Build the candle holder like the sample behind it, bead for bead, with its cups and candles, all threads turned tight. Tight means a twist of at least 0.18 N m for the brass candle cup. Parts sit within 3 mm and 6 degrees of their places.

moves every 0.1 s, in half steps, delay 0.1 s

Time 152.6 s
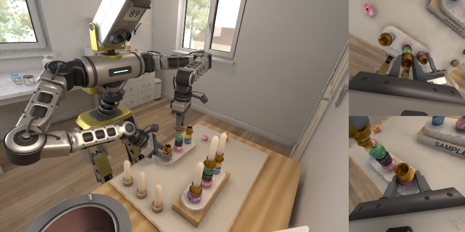C528 R504627398578561514518500402044e408580343 L514601412500600500464500407028e539542480

L501512498
L500510500
L500510500
L500510500
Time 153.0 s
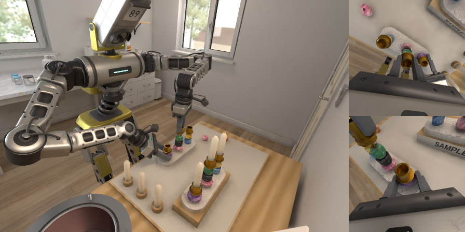C528 R504627398578561514518500402044e408580343 L515604412500600499464499407028e540544480

L500512500
hold
L502504501
hold
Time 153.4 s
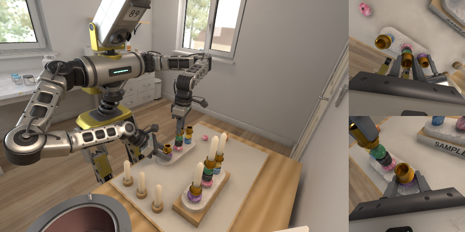C528 R504627398578561514518500402044e408580343 L514605412500600500464499407028e540544480

hold
L502504499500546500500
L502504501500592500500
L502504501500610500500e501504498
L502504501500612500500
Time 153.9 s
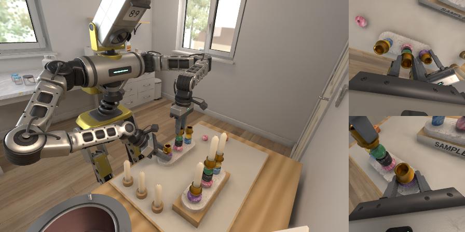C528 R504627398578561514518500402044e408580343 L514605412500600500436499423028e540545480

L502504501500612500500
L502504501500612500500
L502502501500612500500
L502502501500612500500
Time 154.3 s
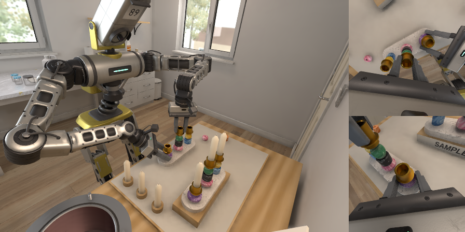C528 R504627398578561514518500402044e408579343 L514605412499600500400499494028e540546480

L502502501500612500500e500502500
L504502501500612500500
L504502501500612500500
L504502501500612500500
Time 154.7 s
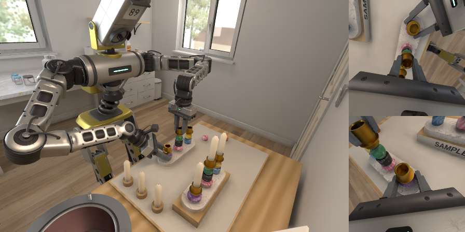C528 R504627398578561514518500402044e408579343 L514605412500600500428499569028e540547480

L504502499500612500500
L504502499500612500500e500498500
L504502499500612500500
L504502499500612500500
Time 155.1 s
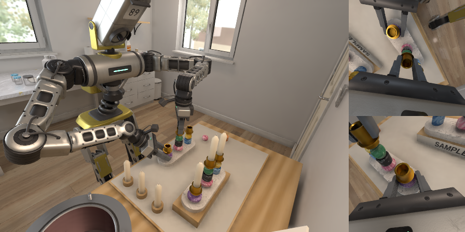C528 R504627398578561514518500402044e408579343 L514605412500600501502499600028e540547479

L504502499500610500500
L504502499500610500500
L504502499500612500500
L504502499500612500500
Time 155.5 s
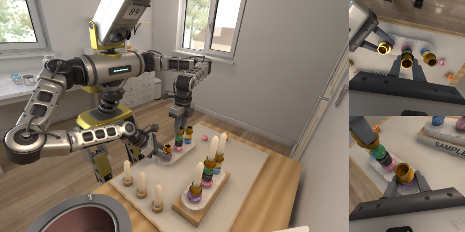C528 R504627398578561514518500402044e408579343 L514606412500600500574500567028e540548480

L502502499500612500500
L502502499500604500500e499498498
L502502499500566500500
L502502499500526500500
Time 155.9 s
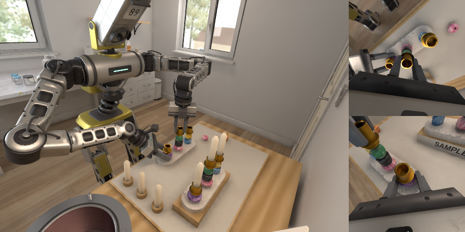C528 R504627398578561514518500402044e408579343 L514606413500600500600500493028e540549480

hold
hold
L502502499500498500511
hold
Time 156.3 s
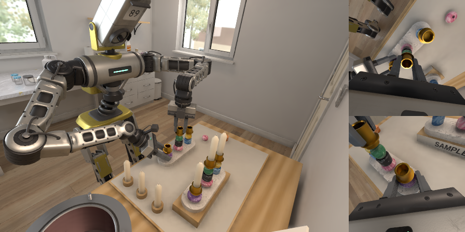C528 R504627398578561514518500402044e408580343 L514606413500600500598500482028e540548480

hold
hold
L500500500500492500500
L500500500500454500500
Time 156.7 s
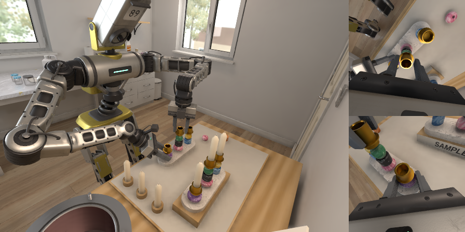C528 R504627398578561514518500402044e408580343 L515606412500600500598500482039e540549480

L500500500500414500500
L500500500500394500500
L500500500500388500500
L501500498500388500500e500492500
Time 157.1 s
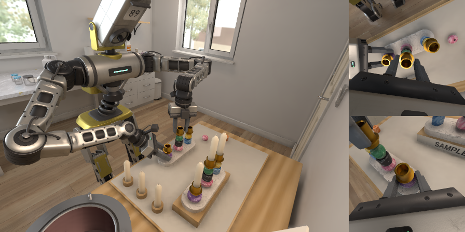C528 R504627398578561514518500402044e408580343 L515606412500600500594500534039e540549480

L501500498500388500500
L500500500500388500500
L500502500500388500500
L500500500500388500500
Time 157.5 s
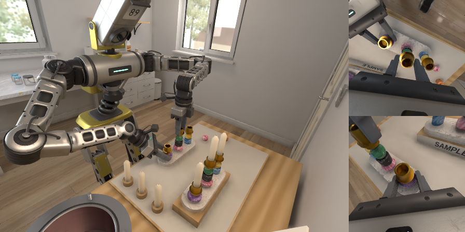C528 R504627398578561514518500402044e408579343 L515606412500600501538499592039e540548479

L500500500500388500500
L500500500500388500500e501492504
L500500500500388500500
L500500500498388499500
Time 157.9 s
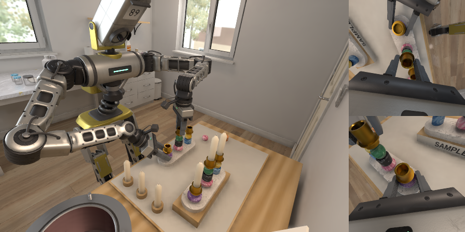C528 R504627398578561514518500402044e408579343 L515606412500600501458499591039e540547480

L500500500498388499500
L500500500500388500500
L501500498500388500500
L501500498500388500500e499492498
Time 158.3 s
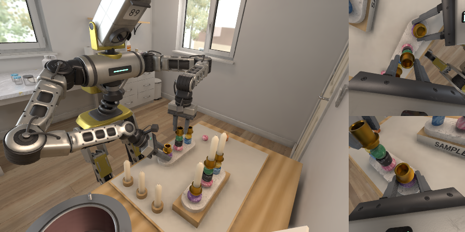C528 R504627398578561514518500402044e408579343 L515606412500600500405500530039e540547480

L500500500500388500500
L500500500500388500500
L500500500500388500500
L500500500500388500500e499488502
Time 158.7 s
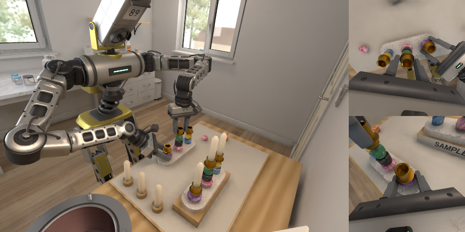C528 R504627398578561514518500402044e408579343 L514606412500600500413500451039e540545480

L500502500500388500500
L502500501500388500500
L500500500500388500500
L500500500500388500500
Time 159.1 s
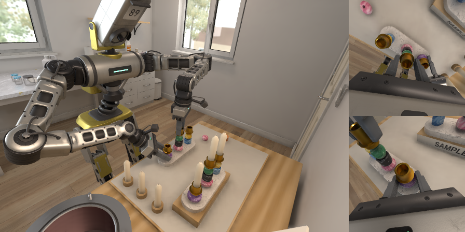C528 R504627398578561514518500402044e408579343 L515606412500600500478500403039e540544480

L500500500500388500500
L501500498500388500500
L501500498500396500500
L500500500500434500500e499494498
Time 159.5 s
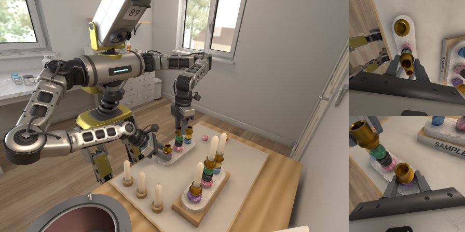C528 R504627398578561514518500402044e408579343 L515606412500600500557500418039e539543480

hold
L500500500500496500500
L500502500500500500461
hold
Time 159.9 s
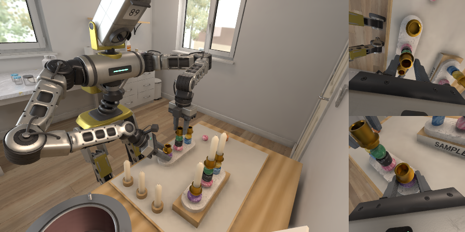C528 R504627398578561514518500402044e408579343 L515606412501600500578500438039e539542479

hold
L502500499
L502500499500508500500
L502500499500546500500
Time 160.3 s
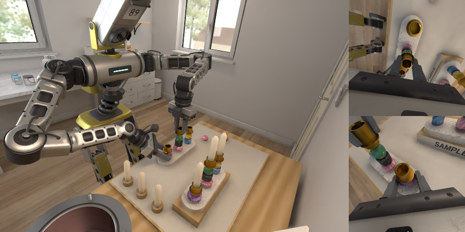C528 R504627398578561514518500402044e408579343 L514606412500600500578500438028e539542479

L502500499500588500500
L502500499500608500500
L502500499500612500500
L502500499500614500500e500502500
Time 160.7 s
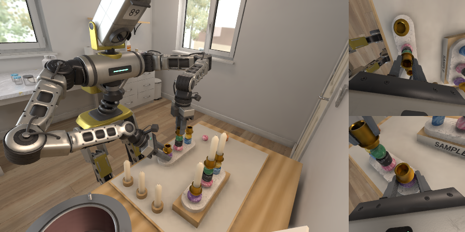C528 R504627398578561514518500402044e408579343 L514606412500600500536500407028e540544480

L502500499500614500500
L502500499500614500500
L502500499500614500500
L502500499500614500500
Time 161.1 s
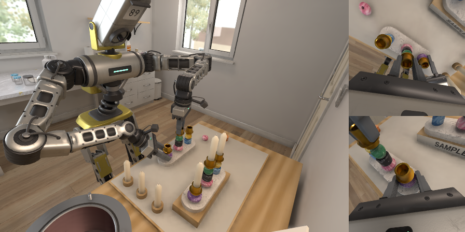C528 R504627398578561514518500402044e408579343 L514606412500600500456500410028e540545480

L502500501500612500500
L502500501500612500500e500500500
L502500501500614500500
L502500501500614500500
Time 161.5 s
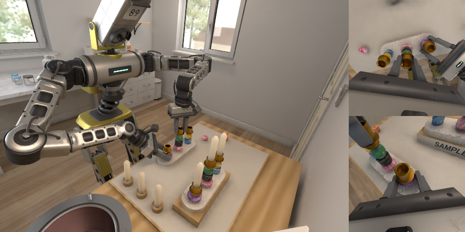C528 R504627398578561514518500402044e408579343 L514606412500600500404500472028e540546480

L502500501500614500500
L502500501500612500500
L502500501500612500500
L502500499500612500500
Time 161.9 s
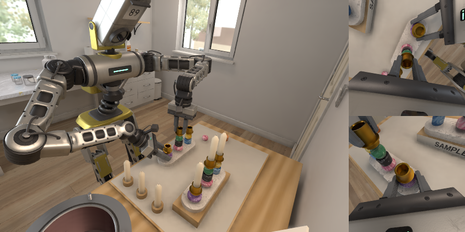C528 R504627398578561514518500402044e408579343 L514606412499600500415500552028e540547480

L502500499500612500500e500498500
L502500499500612500500
L504500499500614500500
L504500499500614500500
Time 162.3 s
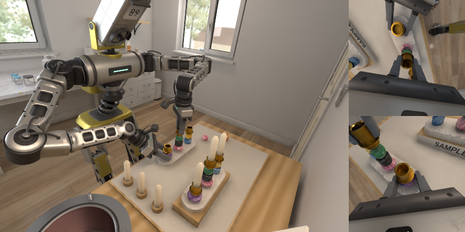C528 R504627398578561514518500402044e408579343 L514606412500600500480500598028e540547480

L502498499500612500500
L502498499498612499500
L502498499498612499500
L502498499500612500500e500498500
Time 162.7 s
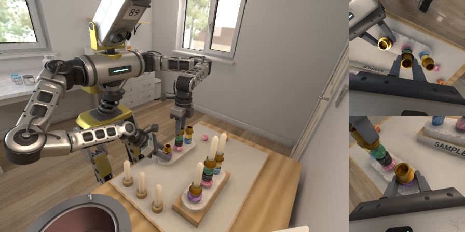C528 R504627398578561514518500402044e408579343 L514606412500600500559500581028e540548480

L502498499500612500500
L502498499500612500500
L502498499500606500500
L502498499500568500500
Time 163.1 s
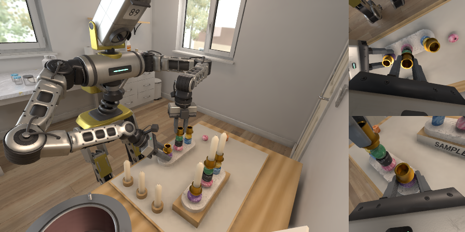C528 R504627398578561514518500402044e408579343 L514606412500600500599500511028e540549480

hold
hold
hold
L502498499500500500511
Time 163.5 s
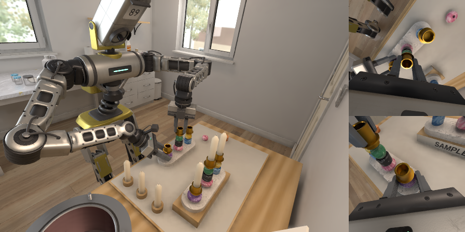C528 R504627398578561514518500402044e408579343 L514606412500600500598500481028e540549480

hold
hold
hold
L500502500500474500500
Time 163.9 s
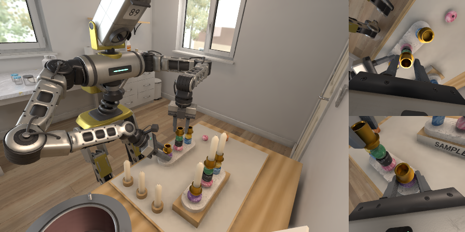C528 R504627398578561514518500402044e408579343 L515606412500600500598500481039e540549480

L500502500500430500500
L500500500500400500500e501492504
L500500500500390500500
L500500500500388500500
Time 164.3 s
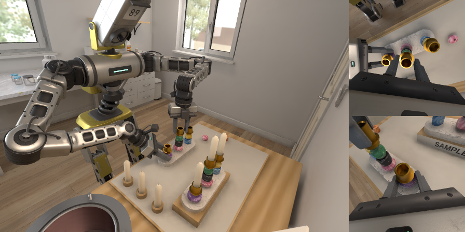C528 R504627398578561514518500402044e408579343 L515606412500600500594500534039e540549480

L500500500500388500500
L500500500500388500500
L500500500500388500500
L500500500500388500500e500494500
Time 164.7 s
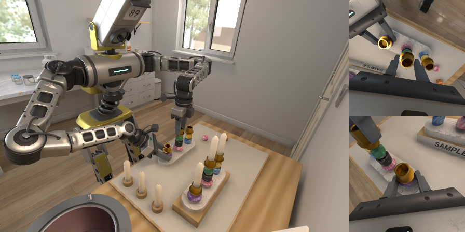C528 R504627398578561514518500402044e408580343 L515606412500600500539500592039e540548480

L500500500500388500500
L500500500500388500500
L500502500500388500500
L500500500500388500500e499492498
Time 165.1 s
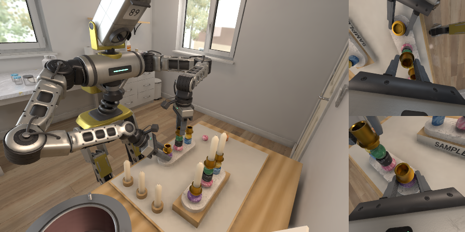C528 R504627398578561514518500402044e408579343 L515606412500600500458499591039e540547480

L500500500500388500500
L501500498500388500500
L500500500500388500500
L500500500500388500500
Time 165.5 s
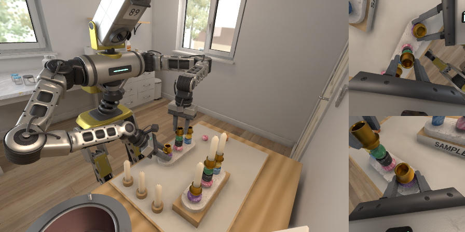C528 R504627398578561514518500402044e408579343 L515606412500600500405499531039e540546480

L500500500500388500500
L500500500500388500500e499490502
L500500500500388500500
L501500498500388500500
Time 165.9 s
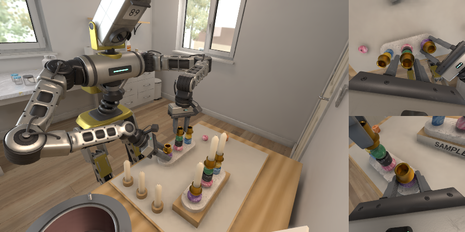C528 R504627398578561514518500402044e408579343 L514606412500600500413499451039e540546480

L502500499500388500500
L500500500500388500500
L500500500500388500500
L500500500500388500500e498486499
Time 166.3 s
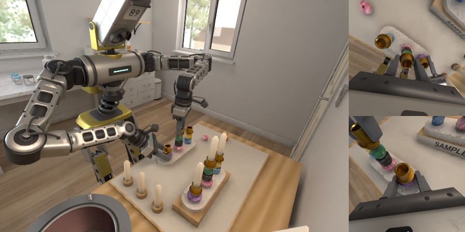C528 R504627398578561514518500402044e408579343 L514606412500600499477499403039e540545480

L500500500502388501500
L500500500502388501500
L502500501500388500500
L500500500500412500500
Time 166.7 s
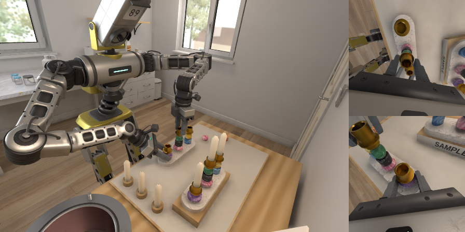C528 R504627398578561514518500402044e408579343 L515606412500600500556500417039e539543480

L500500500500456500500
hold
hold
L500500500500500500461
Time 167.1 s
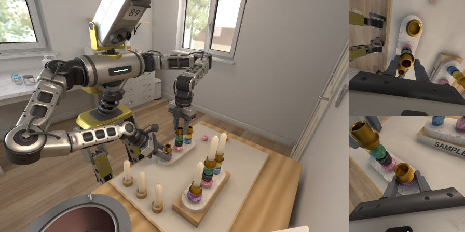C528 R504627398578561514518500402044e408579343 L515606412500600500578500438039e539542480

hold
hold
hold
L502500499500526500500
L502500499500570500500
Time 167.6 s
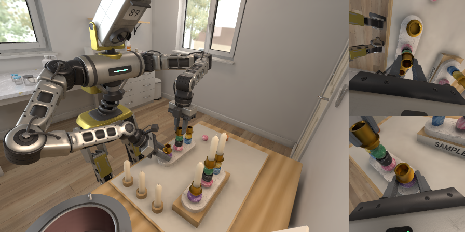C528 R504627398578561514518500402044e408579343 L514606412500600500578500438028e539542480

L502500499500600500500
L502500499500610500500
L502500499500612500500
L502500499500614500500e500500500
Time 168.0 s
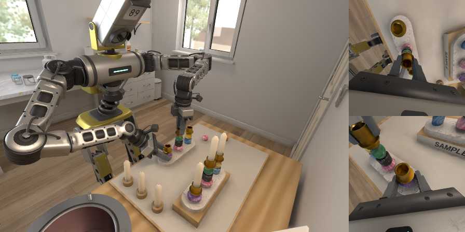C528 R504627398578561514518500402044e408579343 L514606412500600500526500404028e540544480

L502500499500614500500
L502500501500614500500
L502500501500614500500
L502500501500612500500
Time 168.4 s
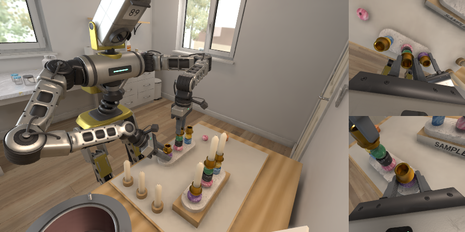C528 R504627398578561514518500402044e408579343 L514606412500600500447500415028e540545480

L502500501500612500500
L502500501500612500500
L502500501500614500500
L502500501500614500500e500500500
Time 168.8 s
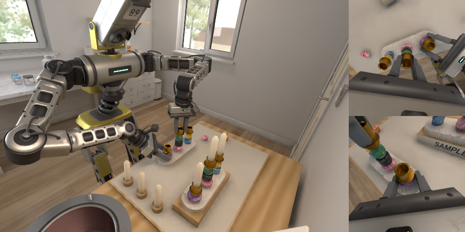C528 R504627398578561514518500402044e408579343 L514606412500600500402500482028e540546480

L502500501500612500500
L502500501500612500500
L504500501500614500500
L504500501500614500500
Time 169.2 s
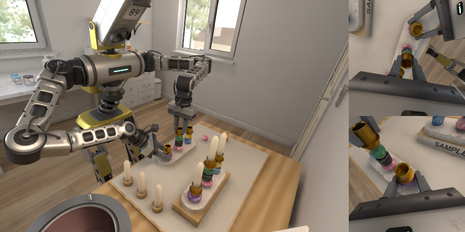C528 R504627398578561514518500402044e408579343 L514606412500600500420500560028e540547480

L504500501500612500500
L504500501500612500500e501498504
L504500499500612500500
L504500499500612500500
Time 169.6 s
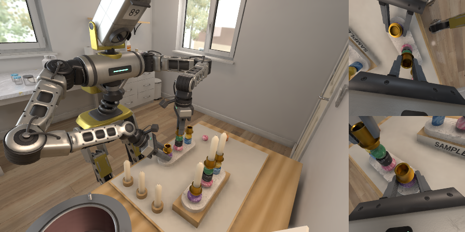C528 R504627398578561514518500402044e408579343 L514606412500600500490500600028e540548480

L504500499500614500500
L504500499500614500500
L502500499500612500500
L502500499500612500500e500496500
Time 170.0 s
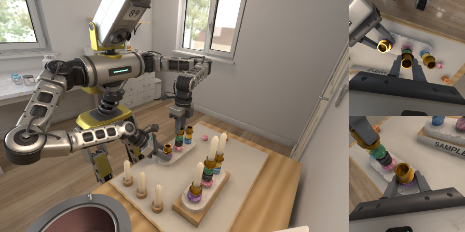C528 R504627398578561514518500402044e408580343 L514606412500600500567500574028e540549480

L502500499500614500500
L502498499500614500500
L502498499500588500500
L502498499500544500500
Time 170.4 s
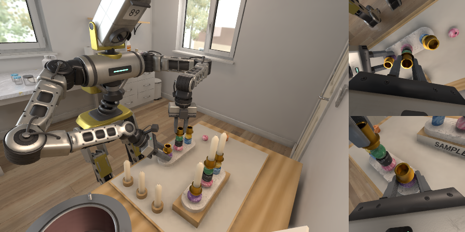C528 R504627398578561514518500402044e408579343 L514606412500600500600500501028e540549480

hold
hold
L502498499500500500511
hold
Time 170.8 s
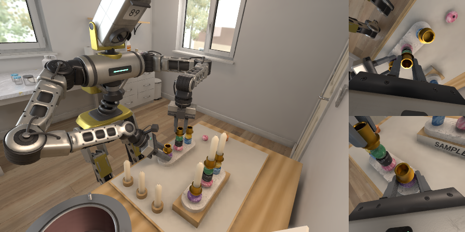C528 R504627398578561514518500402044e408579343 L514606412500600500598500481028e540549480

hold
hold
L498500499500492500500
L500502500500454500500
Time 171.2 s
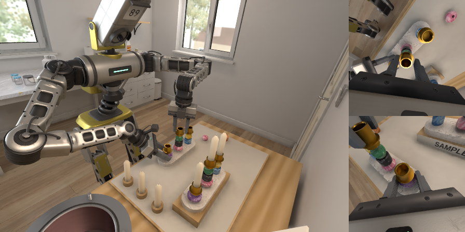C528 R504627398578561514518500402044e408579343 L515606412500600500598500481039e540549480

L500502500500412500500
L500500500500390500500
L500500500500388500500e499492498
L500500500500388500500
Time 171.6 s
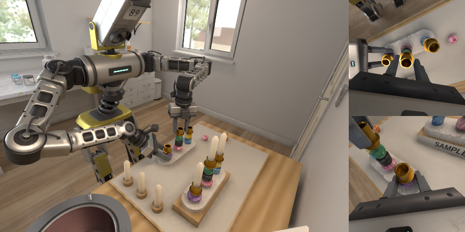C528 R504627398578561514518500402044e408579343 L515606412500600500594500535039e540549480

L500500500500386500500
L500500500500386500500
L500500500500388500500
L500500500500388500500
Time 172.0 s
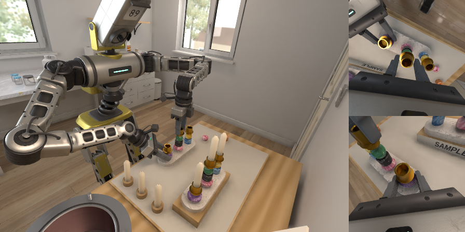C528 R504627398578561514518500402044e408580343 L515606412500600500537500593039e540548480

L500500500500386500500
L500502500500386500500e500494500
L500502500500388500500
L501500498500388500500
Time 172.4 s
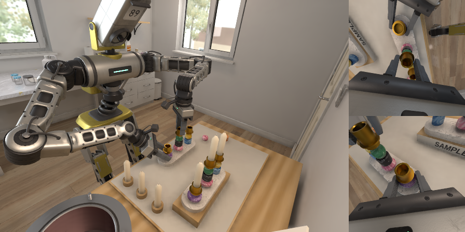C528 R504627398578561514518500402044e408579343 L515606412500600501456499590039e540547480

L501500498498386499500
L500500500498386499500e499492502
L500500500500388500500
L500498500500388500500
